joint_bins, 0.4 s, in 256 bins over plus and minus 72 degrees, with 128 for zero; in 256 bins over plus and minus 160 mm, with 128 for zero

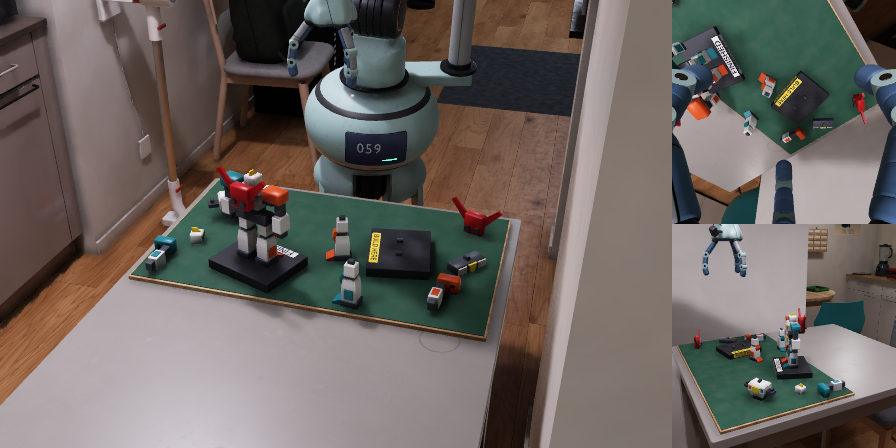R joints 19 -5 117 3 61 -111, 333 -110 1107, 0 0 -100, -1 100 0, 123, tips 0 -70 147, 60 35 147, -60 35 147. Torso joints 275. Base. Camera 1769 -138 1603, -86 2 -50, 3 100 0

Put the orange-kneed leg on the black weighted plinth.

126 135 128 128 121 125 167 128 135 128 116 121 128 140 121 128 128 128 128 128
